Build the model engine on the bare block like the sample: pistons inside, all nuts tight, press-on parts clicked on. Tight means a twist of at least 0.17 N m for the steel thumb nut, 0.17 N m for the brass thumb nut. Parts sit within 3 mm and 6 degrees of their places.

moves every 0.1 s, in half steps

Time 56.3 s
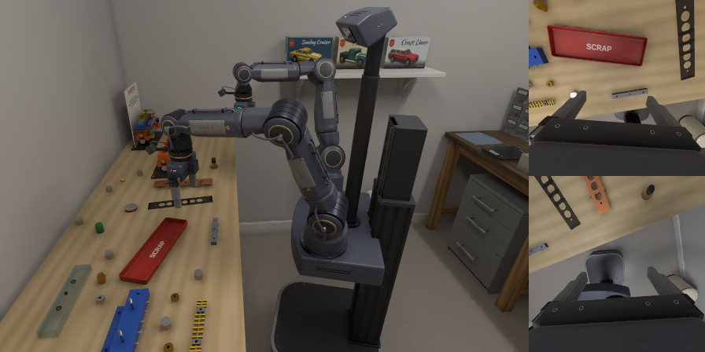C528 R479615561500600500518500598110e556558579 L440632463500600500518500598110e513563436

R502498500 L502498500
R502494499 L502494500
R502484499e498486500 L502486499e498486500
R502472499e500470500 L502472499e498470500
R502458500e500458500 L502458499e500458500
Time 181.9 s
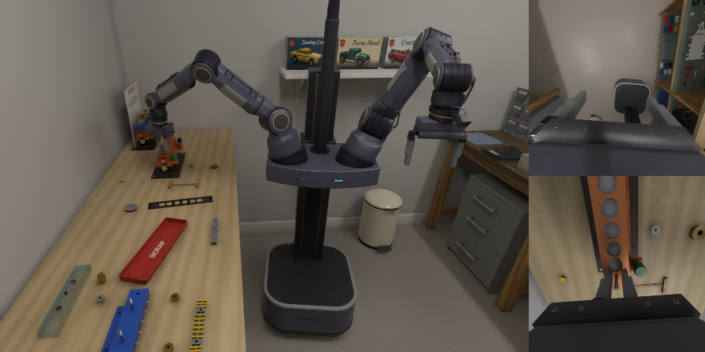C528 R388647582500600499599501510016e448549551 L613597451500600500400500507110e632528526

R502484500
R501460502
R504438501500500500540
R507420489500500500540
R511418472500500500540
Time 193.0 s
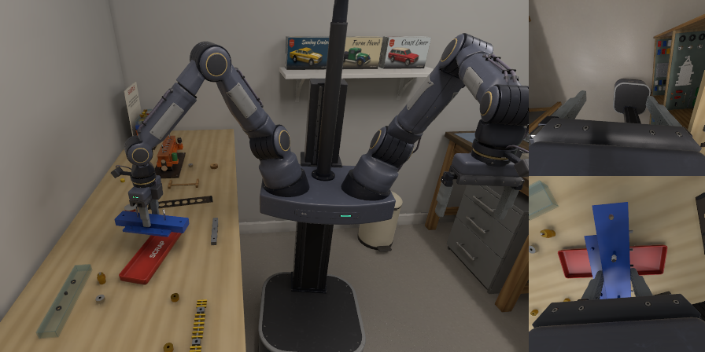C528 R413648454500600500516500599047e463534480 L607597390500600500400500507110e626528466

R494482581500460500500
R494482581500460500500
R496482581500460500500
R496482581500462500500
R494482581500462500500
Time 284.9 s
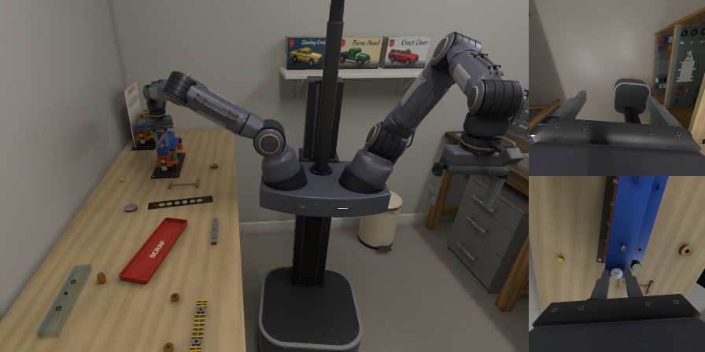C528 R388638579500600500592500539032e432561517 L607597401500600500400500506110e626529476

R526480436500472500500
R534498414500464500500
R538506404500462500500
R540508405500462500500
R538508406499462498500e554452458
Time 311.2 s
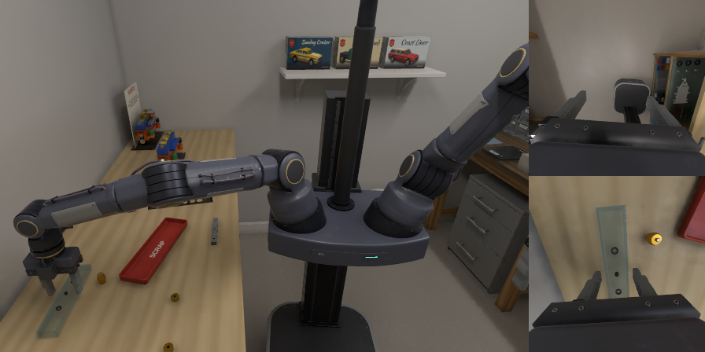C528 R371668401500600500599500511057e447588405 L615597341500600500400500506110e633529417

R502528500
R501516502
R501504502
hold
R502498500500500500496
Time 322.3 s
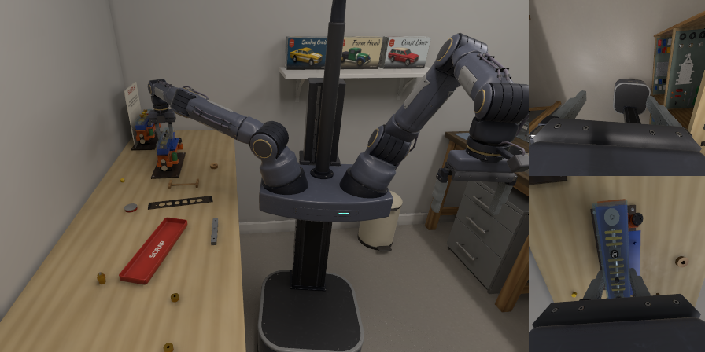C528 R385639604500600500599499511043e429579540 L606597394500600500400500507110e626529469

R500496498
R503496503
R506496508
R508496508
hold
R506496500
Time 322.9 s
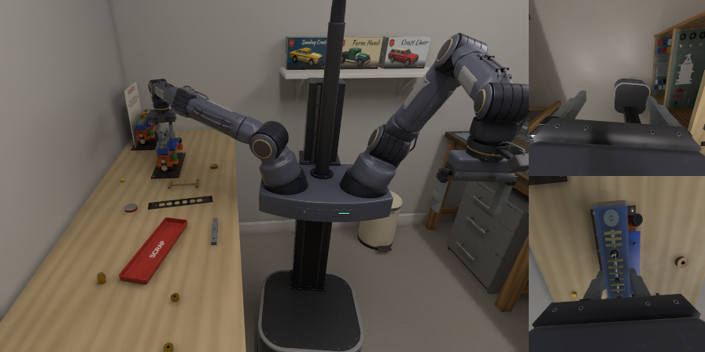C528 R385639605500600500599500511043e429579540 L606597394500600500400500507110e626529469

R505496495
hold
hold
R501498502
R499498506
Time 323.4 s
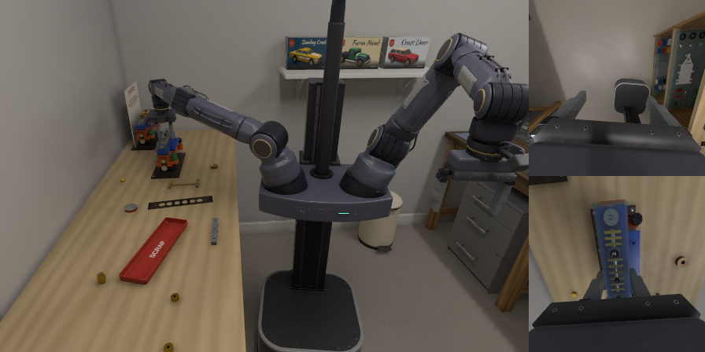C528 R385639604500600500599500511043e429579540 L606597394500600500400500507110e626529469

R497498505
R499498504
R501498502
R504498501
R504500499
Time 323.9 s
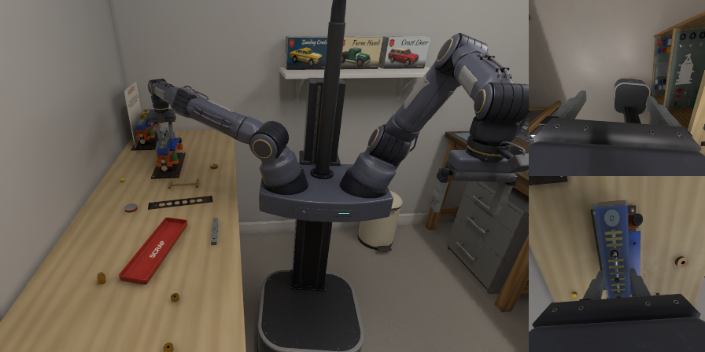C528 R385639604500600500599500511043e430579540 L606597394500600500400500507110e626529469

R504504499
R502502500e497508497
hold
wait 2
R502500500500500500510
R502500500500500500508
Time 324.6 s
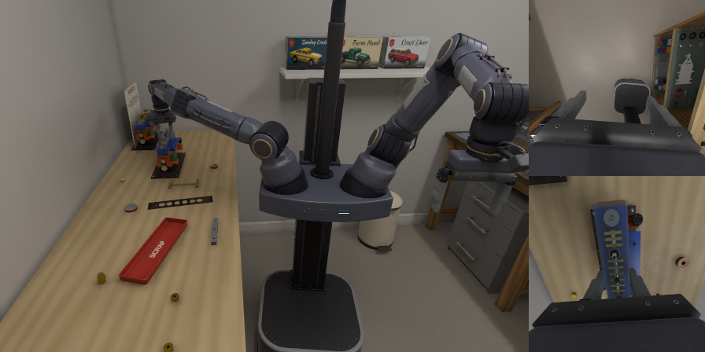C528 R385640605500600500599500511043e429580540 L606597394500600500400500507110e625529469

hold
hold
hold
hold
R502484499
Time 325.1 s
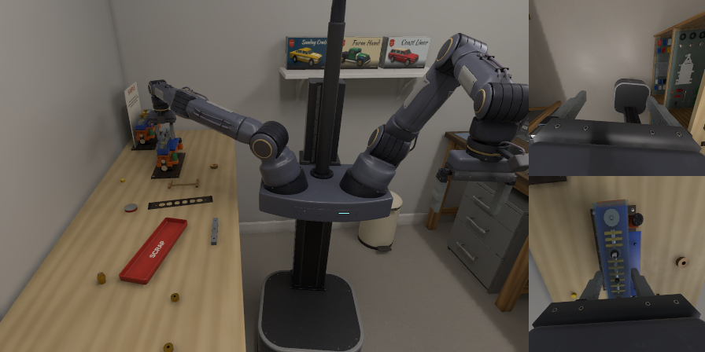C528 R385640604500600500599500511051e429580540 L606597394500600500400500507110e625529469

R502458499
R509440482
R515432454500498502500
R519448422500494502500
R526474403500492500500e500440391
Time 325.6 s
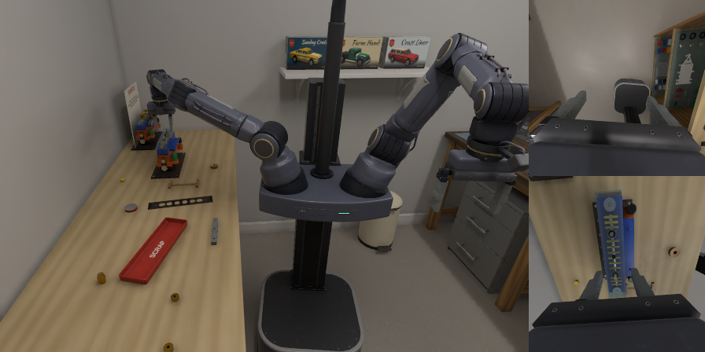C528 R387627595499600500599501513051e430569529 L607597394500600500400500507110e626529469

R530500396500494498496e507448388
R531510392500494498500e518448393
R530514394500492500500e528448404
R530514396498492500500e534452414
R530516394498494500496
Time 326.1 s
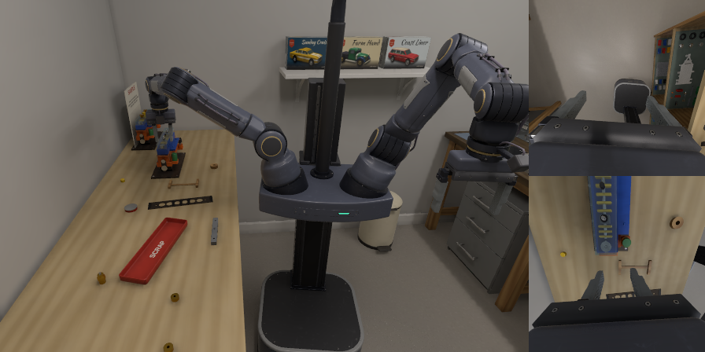C528 R395629567499600500598501520047e436555502 L606597394500600500400500507110e625529469

R530516396500494498500
R530514396500494498496
R529514392498494500500e555462437
R528514396498494500496
R528516394500492500500
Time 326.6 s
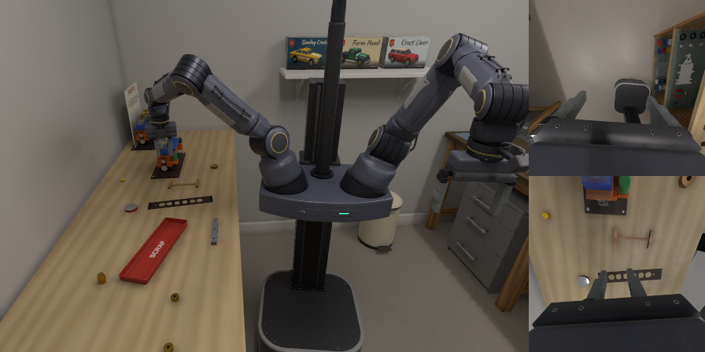C528 R403634540500600500597500525035e449544485 L607597394500600500400500507110e626529469

R530514396500492500500
R530516394500492500500e556482448
R529516392498494500500e553490445
R528516394498494500500e552496447
R528514394498492500500e554498448
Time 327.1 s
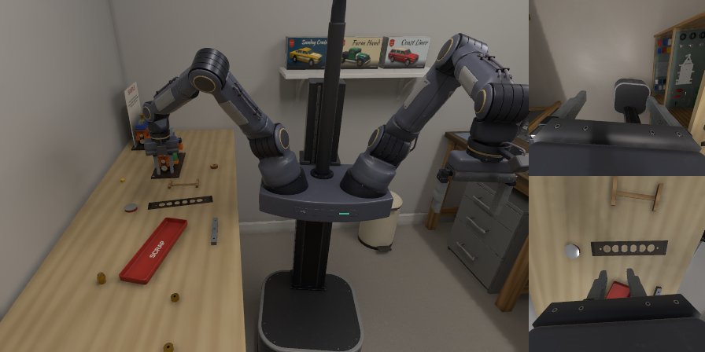C528 R410638511499600500595501531035e465539472 L607597394500600500400500507110e625529469

R530514396500492500500e552502449
R528514396500494500500
R528516396500494500500
R530516394498494500500
R530516394498492500500
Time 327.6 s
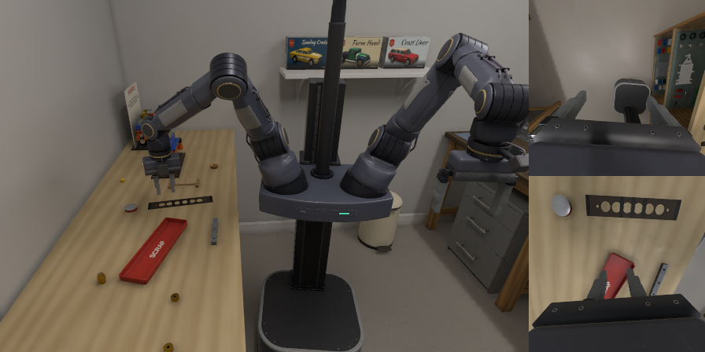C528 R418642484499600500593500537035e479541459 L607597394500600500400500507110e626529469

R528514396498492500500
R528514398500494500500e548524456
R528516394500494500500e548528456
R528516394498492500500e545528462
R528514396498492500500
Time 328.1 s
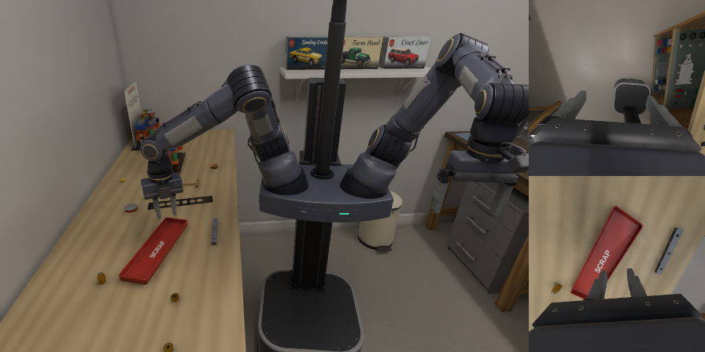C528 R425647456500600500591500542035e491546449 L607597394500600500400500507110e626529470

R528514394498494500500
R528514396500494500500
R528516396500492500500
R528516396498492500500e528538470
R528514398498494500500
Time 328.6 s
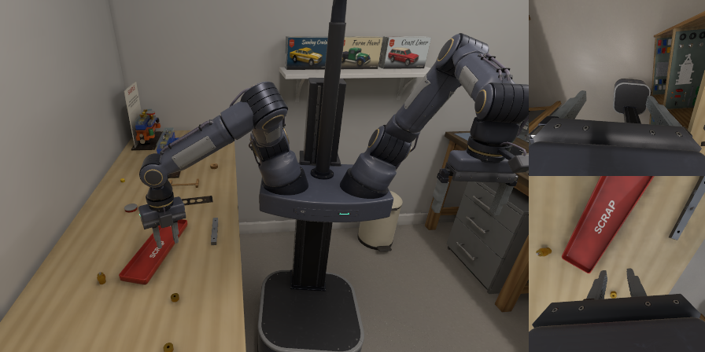C528 R433651428500600500588500548035e500555441 L607597394500600500400500507110e626529470

R528514396498494500500
R530516396500494500500
R528516398500494500500
R528516396498492500500e507550473
R526514395498492500500
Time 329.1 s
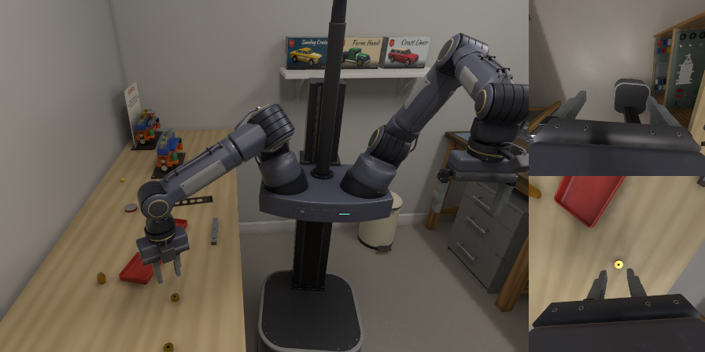C528 R440655400500600501585500553035e504566434 L607597394500600500400500507110e626529470

R528514394498494501500
R528514396498494501500
R528514398498494500500
R522512411498494500500
R517510430498494500500
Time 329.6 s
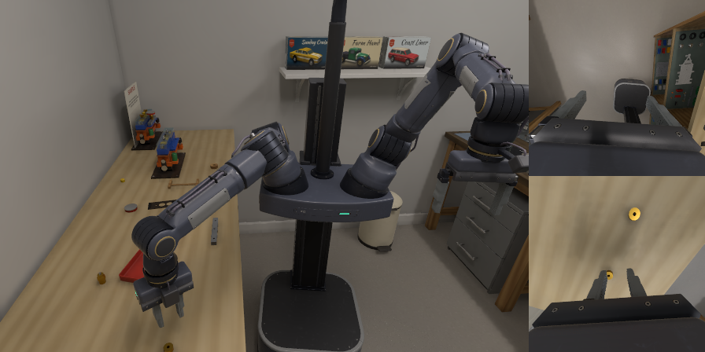C528 R447659375500600500582500558035e499580429 L607597394500600500400500507110e626528470

R511506457
R502500482
R500498498
hold
hold
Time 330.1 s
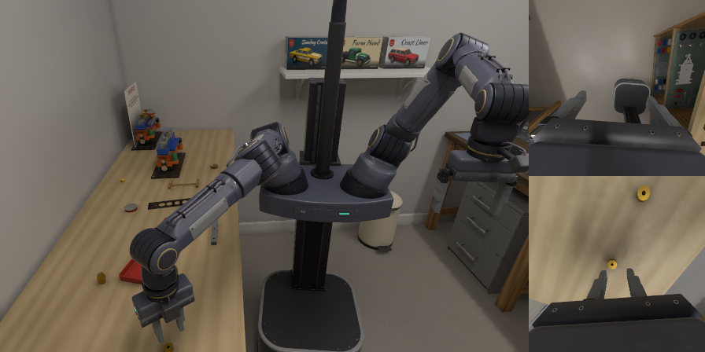C528 R449661367500600500581500559035e496585428 L607597394500600500400500507110e626528470

hold
hold
R499498504
hold
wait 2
R498506501500494500500
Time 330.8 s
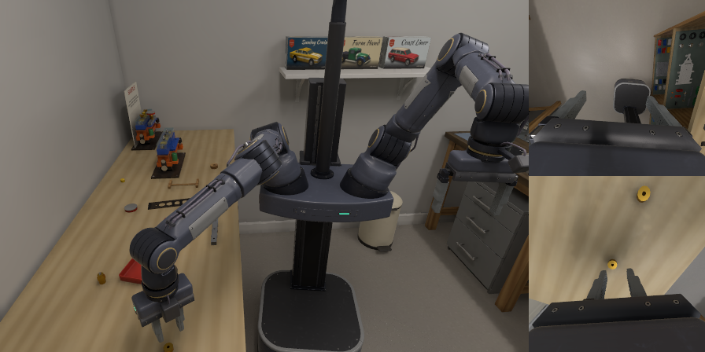C528 R449660367500600500580500560035e496584428 L607597394500600500400500507110e626528470

R494516499500488500500
R490526498500480500500
R490532498500478500500e484534496
R492534500500482500500
R496534501500488500500
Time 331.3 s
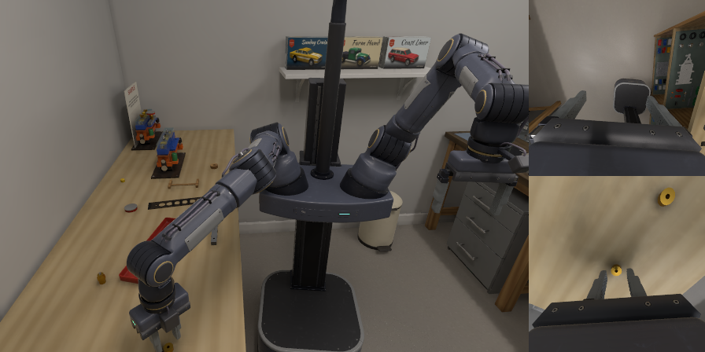C528 R447668366500600500570500572035e493590427 L607597394500600500400500507110e626529470

R500530500
R500530502
R500518502
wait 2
R501498502500500500495
hold
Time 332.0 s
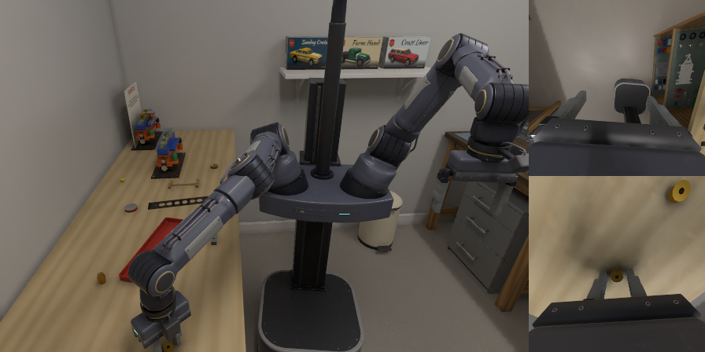C528 R447673366500600500569500572035e492594427 L607597394500600500400500507110e626529470

hold
hold
hold
R500496502500500500495
hold
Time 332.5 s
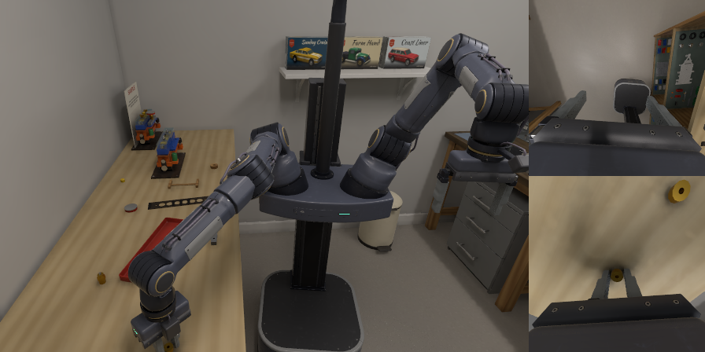C528 R447673366500600500569500572025e492594427 L607597394500600500400500507110e626529470

R501498504500500500495
hold
R501498502500500500495
hold
hold
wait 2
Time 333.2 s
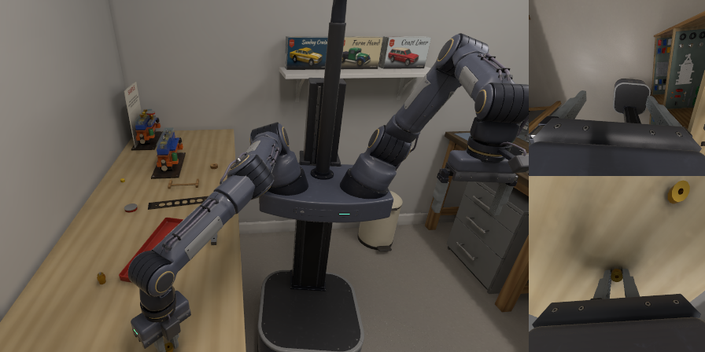C528 R447673366500600500569500572020e492594427 L607597394500600500400500507110e626529470

R497482514500496500500
R492468531500490500500
R483464562498478501500
R474470588500468502500e534434511
R472472602500464500500
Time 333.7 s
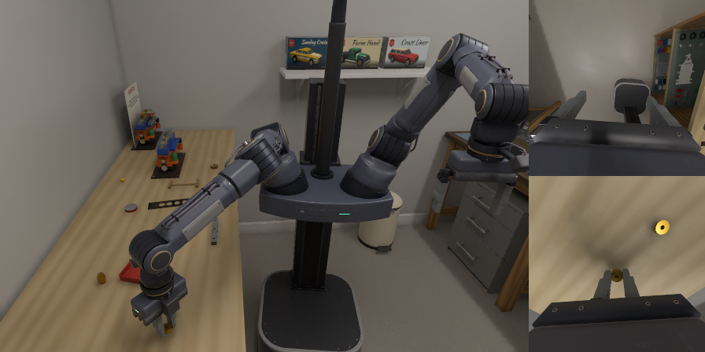C528 R443667377500600499558501582020e497582428 L607597394500600500400500507110e626529470

R472472606502462500500
R472474606502462500500
R470474604502462500500
R471474602500462498500e485444529
R470474606500462498500
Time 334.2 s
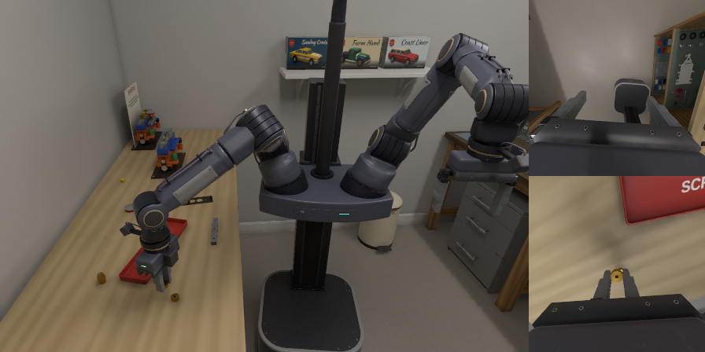C528 R435661404500600499527501596020e497564435 L607597394500600500400500507110e626529470

R472474606502462500500
R472474604502462500500
R470474604502462500500
R468474605500462500500e467454543
R471474602500464500500
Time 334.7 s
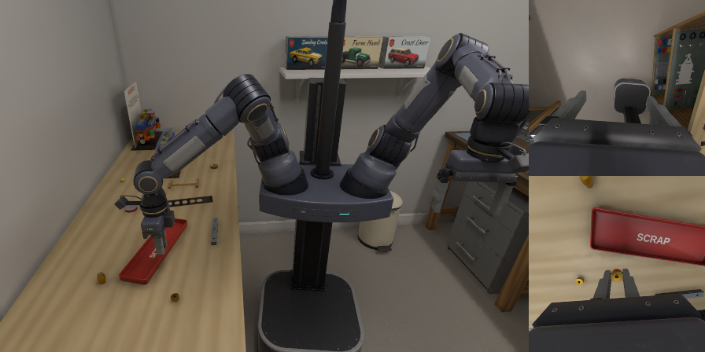C528 R427654431500600499493501600020e488550447 L607597394500600500400500507110e626529470

R472474604500462500500
R472474604502462500500
R470474604502462500500
R470474606500462500500
R472474602500464500500e467470560
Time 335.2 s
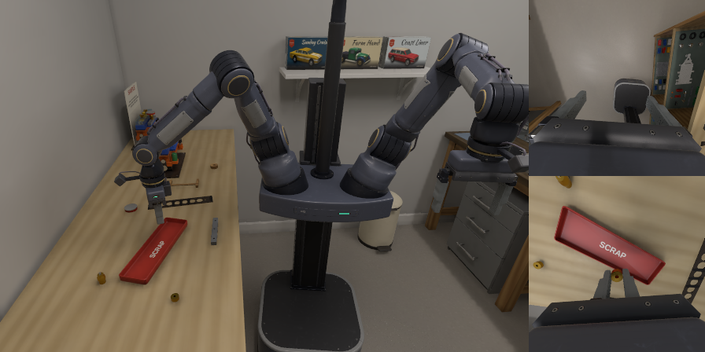C528 R419648458500600500460501591020e478538463 L607597394500600500400500507110e626529470

R472474604500462500500e470474561
R471474602502462500500
R471474602500462500500
R472474602500462500500
R472474606500462500500
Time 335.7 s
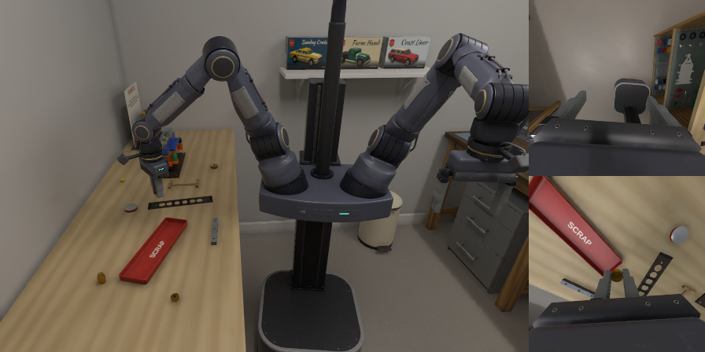C528 R411641485501600499431501572020e470532481 L607597394500600500400500507110e626529469

R470474604502462500500
R471474602502464500500e478498540
R470474604500462502500e477502533
R472476602500462502500
R472474606500462500500
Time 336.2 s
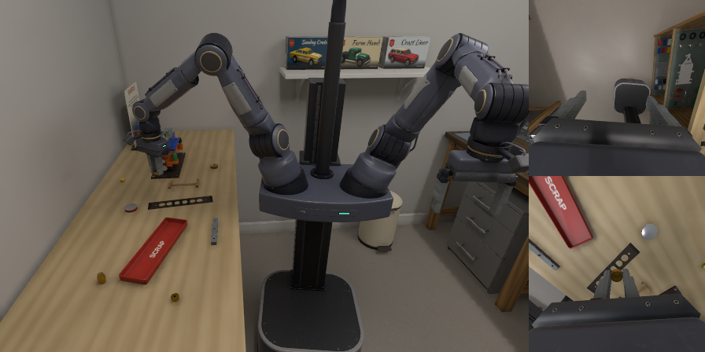C528 R403635512500600500411500545020e464532492 L607597394500600500400500507110e626529469

R472474604500462500500
R472474604500462500500
R472476602502462500500
R472474604502462500500
R472474602500464502500
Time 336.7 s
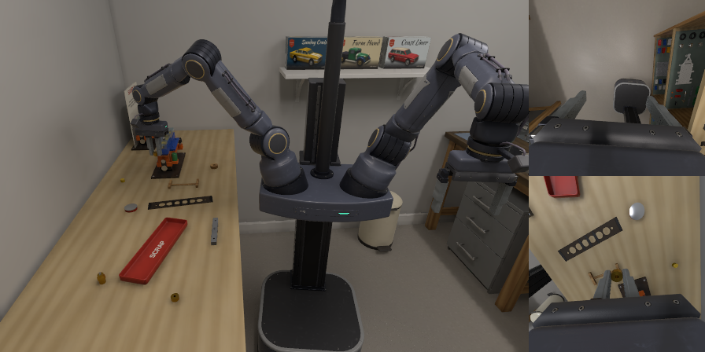C528 R395629538501600500401501512020e453537498 L607597394500600500400500507110e626529469

R472474602500464502500
R479480585500470500500
R485486560500478500500
R494492532
Re492508498
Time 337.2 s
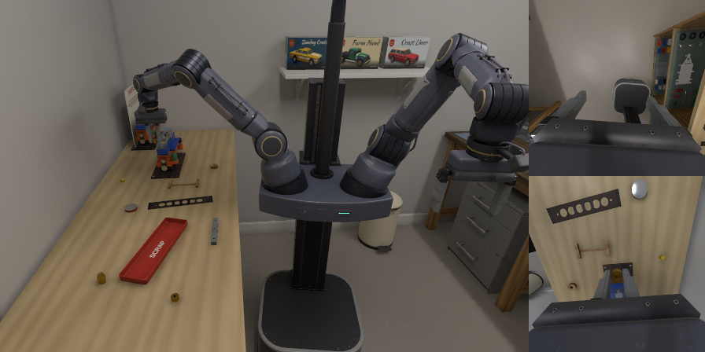C528 R389624557500600500401500489020e444544506 L606597394500600500400500507110e626529469

hold
hold
B499500500
R501498502500498500500 B491499500
B477497500
